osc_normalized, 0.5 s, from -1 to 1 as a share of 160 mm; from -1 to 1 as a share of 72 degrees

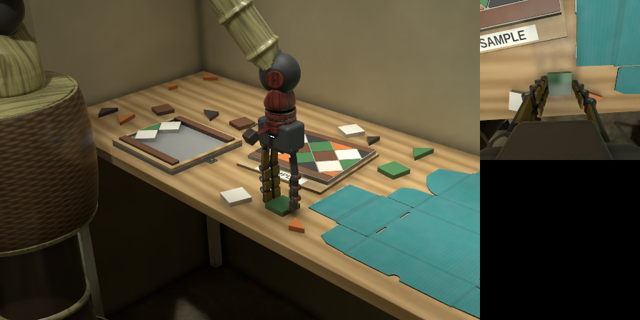R 463 -486 29, 0 0 -100, 18 -98 0, 54. Base. Camera -208 -1513 709, 44 79 -43, 86 -50 -5

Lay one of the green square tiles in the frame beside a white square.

[-0.008, 0.032, 0.134, 0.000, 0.000, 0.000, 0.30, 0.000, 0.000, 0.000]
